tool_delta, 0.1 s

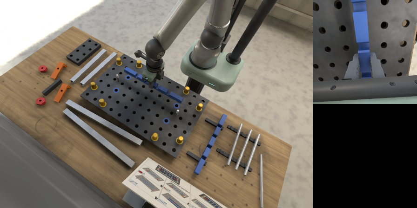R 30 701 503, 0 100 0, 53 0 85, 20. Base. Camera 807, 6 87 49, 100 -7 0

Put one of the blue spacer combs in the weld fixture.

R502501526501501501480 B500500500
